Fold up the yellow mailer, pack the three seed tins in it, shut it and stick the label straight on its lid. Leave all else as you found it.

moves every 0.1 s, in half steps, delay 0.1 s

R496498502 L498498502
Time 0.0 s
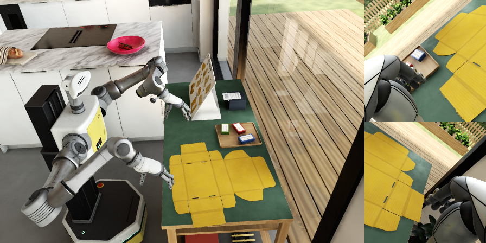C538 R464730448500600500600500493104t509490633i525612635m507613635r489613631e366712409 L483738567500600500400500507104t509510633i525388635m506387635r489387631e454705657

R496496502 L498496502
R498490502e506498500 L498490502e502494500
R498480502e506488500 L498482502e502484500
R496472502e506478500 L498472502e502476500
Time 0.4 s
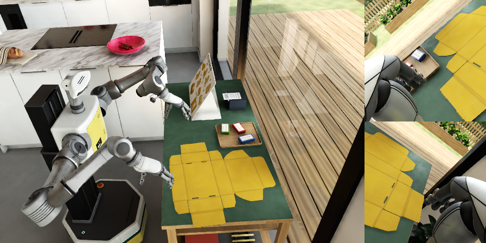C538 R464728448500600500600500493104t509490633i525612635m507613635r489613631e366711409 L483737567500600500400500507104t509510633i525388635m506387635r489387631e454705657

R496464502e504470500 L496464502e502468500
R498456500e508466500 L496458502e500462500
R498448500e512470499 L498450502e500458498
R496454502e512472497 L498454502e500462498
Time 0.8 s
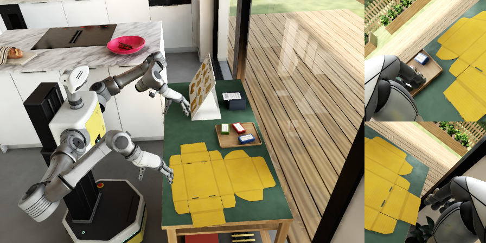C538 R464721448500600500600500493104t509490633i525612635m507613635r489613631e366704409 L483730567500600500400500507104t509510633i525388635m506387635r489387631e454697657

R498458502e510470497 L498456502e502462498
R498456502e508464500 L498456502e502460500
R496454502e506462500 L498456502e500460500
R496458502e506466500 L498460504e500464500
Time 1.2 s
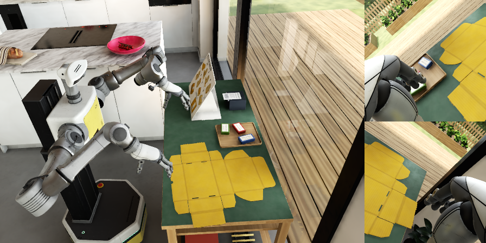C538 R464711448500600500600500493104t509490633i525612635m507613635r489613631e367696409 L483719567500600500400500507104t509510633i525388635m506387635r489387631e454688657

R496462502e506468500 L498462502e502466500
R498462502e506466498 L498462502e502464498
R498458502e506464500 L498458502e502460500
R496458502e506464500 L496458502e502462500
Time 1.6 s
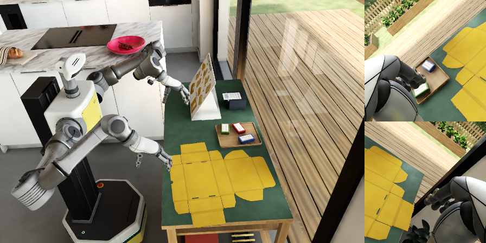C538 R464702448500600500600500493104t509490633i525612635m507613635r489613631e367688409 L483711567500600500400500507104t509510633i525388635m506387635r489387631e454680657

R496454502e506464500 L496456502e502460498
R496456502e506464500 L498456502e502462498
R498458502e506466500 L498458502e502462500
R498462502e506466500 L498460502e502464500
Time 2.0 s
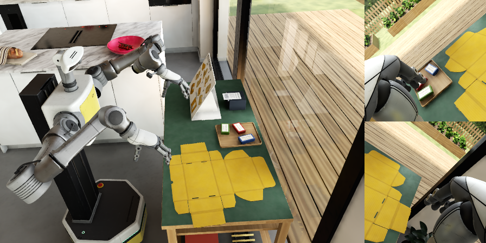C538 R464694448500600500600500493104t509490633i525612635m507613635r489613631e367679409 L483703567500600500400500507104t509510633i525388635m506387635r489387631e454671657

R496460502e506466500 L498460502e502464500
R496456502e506466500 L498458504e502462500
R496456502e506464500 L496458504e502460500
R496456502e506462500 L496458502e502460500
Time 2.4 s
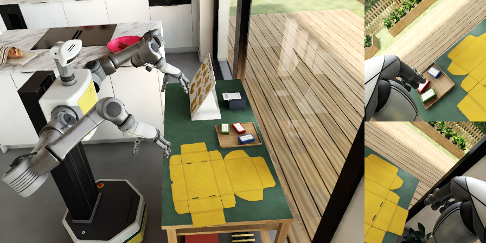C538 R464685448500600500600500493104t509490633i525612635m507613635r489613631e367670409 L483693567500600500400500507104t509510633i525388635m506387635r489387631e454662657

R496458502e506464500 L498458502e502460498
R498456502e506464500 L498456502e502460498
R498458502e506464500 L498458502e502462498
R496456502e508466500 L498456502e502462498
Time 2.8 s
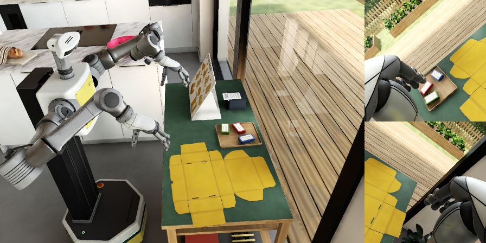C538 R464676448500600500600500493104t509490633i525612635m507613635r489613631e367661409 L483685567500600500400500507104t509510633i525388635m506387635r489387631e454653657

R496458502e506468498 L498458502e502462500
R496456502e508464498 L496456502e500460500
R496456502e506464500 L496458502e502460500
R496456502e506464500 L498458504e502462500
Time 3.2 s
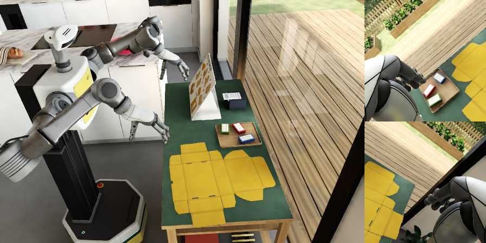C538 R464667448500600500600500493104t509490633i525612635m507613635r489613631e367652409 L483676567500600500400500507104t509510633i525388635m506387635r489387631e454644657

R496462502e504464500 L498460504e502464500
R496468502e502464500 L498466504e502466500
R496476502e502472498 L496476502e502474500
R498484502e504488498 L496486502
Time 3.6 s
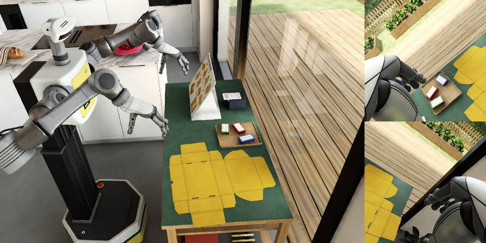C538 R464659448500600500600500493104t509490633i525612635m507613635r489613631e366643409 L483668567500600500400500507104t509510633i525388635m506387635r489387631e454636657

hold
hold
hold
hold
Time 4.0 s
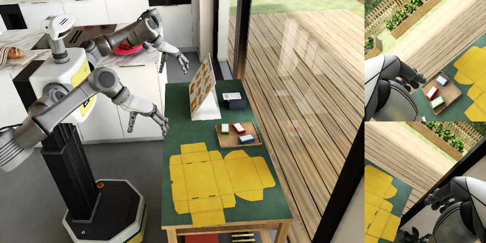C538 R464659448500600500600500493104t509490633i525612635m507613635r489613631e366641409 L483667567500600500400500507104t509510633i525388635m506387635r489387631e454634657

R494496502
E500504
E499523
E498550
E497571
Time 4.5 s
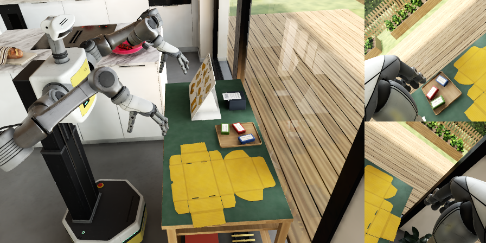C538 R464658448500600500600500493104t509490633i525612635m507613635r489613631e366640409 L483667567500600500400500507104t509510633i525388635m506387635r489387631e454634657

E497571
E498550
hold
hold
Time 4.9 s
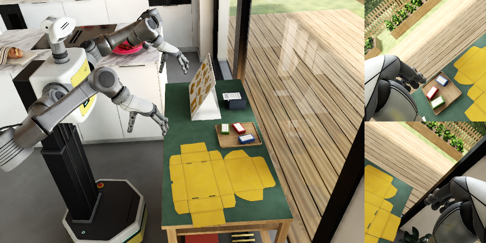C538 R464658448500600500600500493104t509490633i525612635m507613635r489613631e366640409 L483667567500600500400500507104t509510633i525388635m506387635r489387631e454634657

hold
hold
hold
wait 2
B501495501
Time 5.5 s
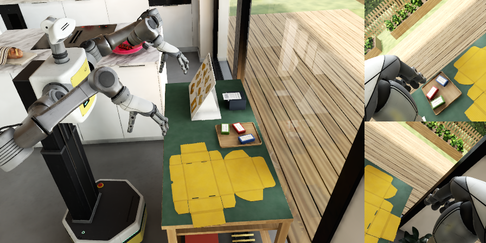C538 R464658448500600500600500493104t509490633i525612635m507613635r489613631e366640409 L483667567500600500400500507104t509510633i525388635m506387635r489387631e454634657

B503487504
B504477507
B506468510
B508459512
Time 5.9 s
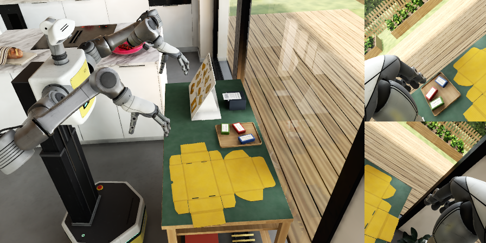C538 R466658444500600500600500494104t509490633i525612635m507613635r489613631e368640404 L484667563500600500400500506104t509510633i525388635m506387635r489387631e454634653

B510452514
B511446516
B512442518
B512439519
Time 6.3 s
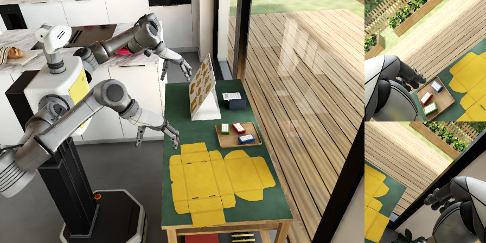C538 R474658427500600500600500499104t509490633i525612635m507613635r489613631e377640385 L487667547500600500400500501104t509510633i525388635m506387635r489387631e453634637

L498498502 B512437519
B513437519
B513440518
B511443517
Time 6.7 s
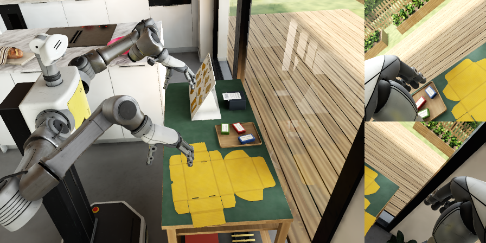C538 R484658410500600500600500504104t509490633i525612635m507613635r489613631e391640361 L491667530500600500400500496104t509510633i525388635m506387635r489387631e452634617

B510447516
B509454514
B508462512
B506470509
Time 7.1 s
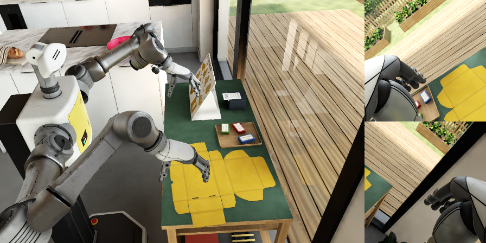C538 R495659392500600500600500509104t509490633i525612635m507613635r489613631e404640340 L496667512500600500400500491104t509510633i525388635m506387635r489387631e452634599

B504479506
B502488503
hold
hold
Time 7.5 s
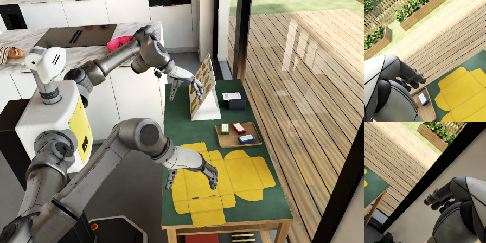C538 R499659387500600500599500511104t509490633i525612635m507613635r489613631e410641332 L498667507500600500401500490104t509510633i525388635m506387635r489387631e452634592

hold
hold
hold
hold
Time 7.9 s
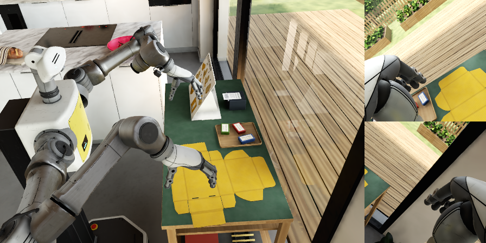C538 R499658388500600500599500511104t509490633i525612635m507613635r489613631e409640332 L497667508500600500401500490104t509510633i525388635m506387635r489387631e453634591

hold
hold
hold
hold
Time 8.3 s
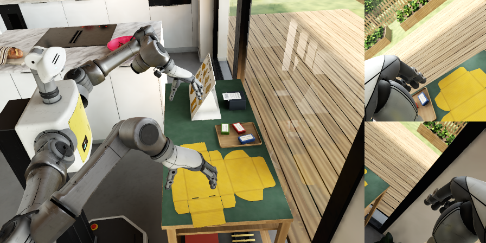C538 R499658387500600500599500510104t509490633i525612635m507613635r489613631e409640332 L497667507500600500401500490104t509510633i525388635m506387635r489387631e453634591

Lm500501500
Li497500500m499516499r500509501
Li494500500m498543486r499540495
Li493500500m500557462r500565467
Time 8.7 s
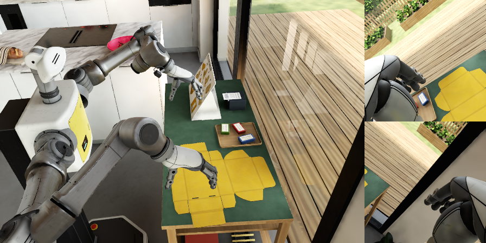C538 R499658387500600500599500511104t509490633i525612635m507613635r489613631e409640332 L498667507500600500401500490100t509510633i523388635m506400635r489394632e453634591

Li495500500m502543450r500553446
Lm502519464r502524454
Lr501504477
Lm500501495r501501493
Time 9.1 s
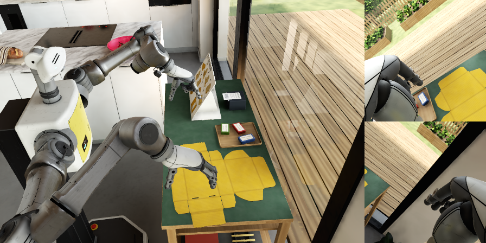C538 R499658387500600500599500510104t509490633i525612635m507613635r489613631e409640332 L497667507500600500401500490074t509510633i517388634m507452585r489457581e453634591

Lm500500498r500499495
hold
hold
hold
Ri499500500m500497500
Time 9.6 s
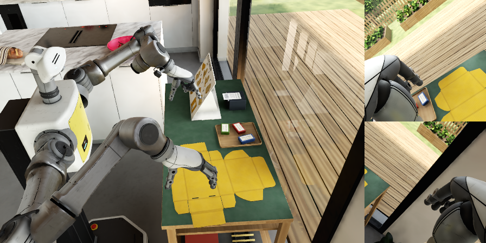C538 R499658387500600500599500511104t509490633i525612635m507613635r489613631e409640332 L498667507500600500401500490073t509510633i517388634m507453580r489456572e453634591

Ri497500500m499479497r499486501
Ri494500500m499449481r499458493
Ri493500499m500443455r500436464
Rm501463452r501452446
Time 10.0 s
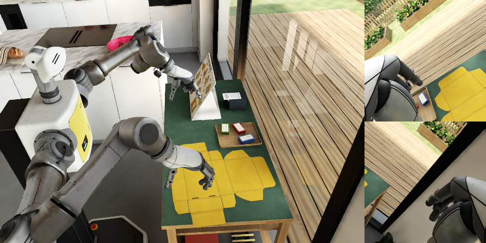C538 R499658387500600500599500511085t509490633i520612635m506571623r488579628e409640332 L498667507500600500401500490073t509510633i517388634m507453580r489456571e453634591

Rm501488469r502478456
hold
Rm500500497r501499493
Rr500501495
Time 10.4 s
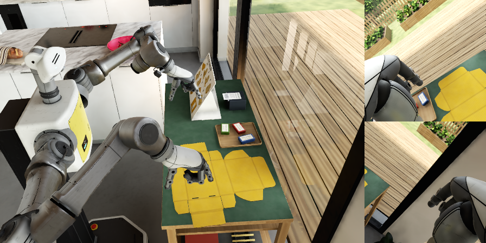C538 R499658387500600500599500510074t509490633i517612634m506547581r489543576e409640332 L497667507500600500401500490073t509510633i517388634m507453580r489456571e453634591

Rm500500499
hold
hold
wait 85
R500528534500486500500 L492538521498508498500t501495501i500507501
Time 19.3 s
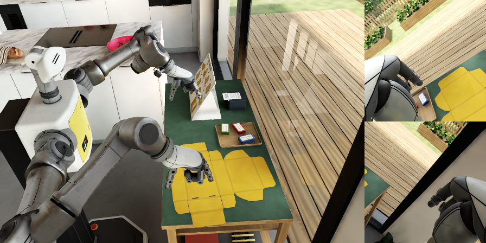C538 R499658387500600500599500511074t509490633i517612634m506547580r489544572e409640332 L498667507500600500401500490073t509510633i517388634m507453580r489456571e453634591

R505556565500470500500 L486576539494516497500t501492501i499510501
R509568583500464500500 L485594551492518497500t502490500i500511500
R509568583500464500500 L485592551494518497500t502490500i500510500
R508568579500464500500 L481592546494518497500t502490499i500510497
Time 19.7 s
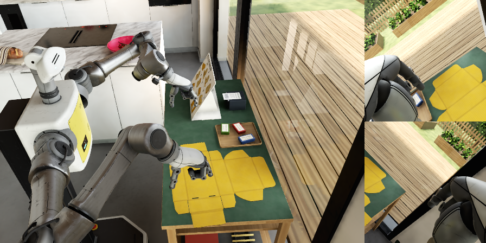C538 R500668398500600500596500527074t509490633i517612634m506547580r489544572e418649332 L496680513501600497400501499059t510502634i516399635m507453580r489456571e448644601

R506568575500464500500 L479592544494518497500t502490496i500510494
R506568577502464498500 L481592544492518497500t502490492i500510490e435564562
R508566579502464498500 L483592544492518497500t502491490i500509491
R508566579500464500500 L483592546492518497500t502491492i500504495
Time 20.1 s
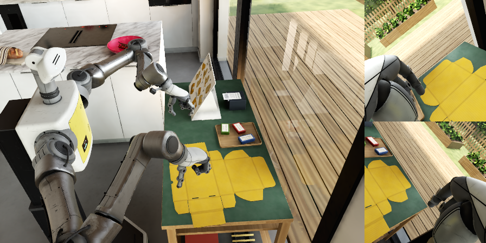C538 R503685417500600500584500555074t509490633i517612634m506547580r489544572e430664336 L492703524503600492401504514035t513486628i517415626m507453580r489456571e436659614

R510566579500464500500 L485592547494518497500t501497497i500504499
R508568577502464500500 L485594547494518497500t500499499
R508568577502464498500 L483594544492518497500
R508568575500464498500 L483592543492518495500t500498500e435538525
